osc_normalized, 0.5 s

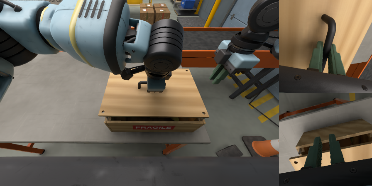R 472 -291 204, -1 0 -100, -100 2 1, 15. L 466 -48 188, 41 -1 -91, 91 -1 41, 11. Base. Head 0 53. Camera 197 0 479, 60 0 -80, 0 -100 0

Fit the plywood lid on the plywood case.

[0.000, 0.000, 0.000, 0.000, 0.000, 0.000, 0.72, -0.042, -0.045, -0.058, 0.001, 0.001, 0.014, 1.00, 0.000, 0.000, 0.000, 0.000, 0.000]
